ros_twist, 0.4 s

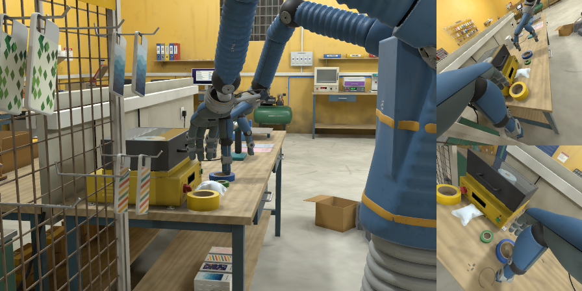R 665 -701 131, -5 4 -100, 96 29 -4, 136, tips 26 -6 198, 37 156 200, 7 156 200, -22 157 194. L 628 -145 200, 2 -10 -99, -55 83 -9, 141, tips 27 9 198, 37 -158 199, 7 -158 199, -22 -159 194. Camera 328 1395 503, 18 -97 -16, -98 -19 -1

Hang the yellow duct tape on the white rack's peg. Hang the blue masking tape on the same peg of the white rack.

right_twist: {linear: {x: 0.055, y: -0.022, z: -0.114}, angular: {x: -0.05, y: -0.03, z: 0.09}}
right_gripper: {position: 0.136}
right_thumb: {thumb_x: 0.000, thumb_y: 0.000, thumb_z: 0.000}
right_index: {index_x: 0.000, index_y: 0.000, index_z: 0.000}
right_middle: {middle_x: 0.000, middle_y: 0.000, middle_z: 0.000}
right_ring: {ring_x: 0.000, ring_y: 0.000, ring_z: 0.000}
left_twist: {linear: {x: 0.052, y: -0.140, z: -0.088}, angular: {x: -0.01, y: -0.14, z: -0.66}}
left_gripper: {position: 0.141}
left_thumb: {thumb_x: 0.000, thumb_y: 0.000, thumb_z: 0.000}
left_index: {index_x: 0.000, index_y: 0.000, index_z: 0.000}
left_middle: {middle_x: 0.000, middle_y: 0.000, middle_z: 0.000}
left_ring: {ring_x: 0.000, ring_y: 0.000, ring_z: 0.000}
